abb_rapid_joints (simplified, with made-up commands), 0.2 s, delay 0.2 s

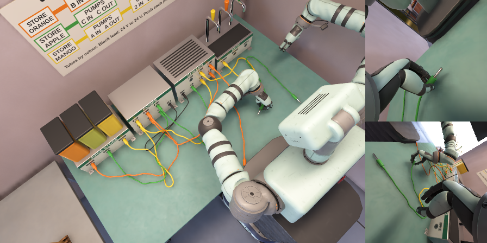R joints 52 98 -48 89 164 -89 -66, 449 -423 148, 12 1 -99, 0 100 1, 19, tips 13 23 104, 18 55 105, 3 56 105. L joints 89 3 -75 68 141 -91 -63, 335 -175 35, 2 -11 -99, 96 27 -1, 9, tips 13 -28 104, 17 -50 106, 3 -50 105. Torso joints 209. Base. Camera 113 361 1104, 36 -17 -92, -64 -76 -10
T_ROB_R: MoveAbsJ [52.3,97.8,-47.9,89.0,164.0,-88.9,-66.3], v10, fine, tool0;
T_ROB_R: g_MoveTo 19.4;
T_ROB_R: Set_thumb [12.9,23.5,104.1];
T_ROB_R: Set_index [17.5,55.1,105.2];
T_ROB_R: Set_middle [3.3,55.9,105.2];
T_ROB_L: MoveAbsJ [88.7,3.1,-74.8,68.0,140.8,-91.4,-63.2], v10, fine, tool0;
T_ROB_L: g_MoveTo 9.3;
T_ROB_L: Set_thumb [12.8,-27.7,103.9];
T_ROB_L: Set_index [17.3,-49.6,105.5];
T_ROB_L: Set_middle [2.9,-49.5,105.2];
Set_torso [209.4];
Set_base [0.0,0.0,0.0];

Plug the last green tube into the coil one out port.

T_ROB_R: g_MoveTo 19.9;
T_ROB_R: Set_thumb [13.0,23.4,104.1];
T_ROB_R: Set_index [17.3,55.0,105.2];
T_ROB_R: Set_middle [3.3,55.7,105.1];
T_ROB_L: MoveAbsJ [90.6,2.2,-76.1,63.0,150.1,-106.5,-73.6], v100, fine, tool0;
T_ROB_L: g_MoveTo 0.0;
T_ROB_L: Set_thumb [12.8,-44.7,97.9];
T_ROB_L: Set_index [16.8,-36.8,100.6];
T_ROB_L: Set_middle [3.4,-43.7,102.4];
Set_base [-0.3,0.0,0.0];
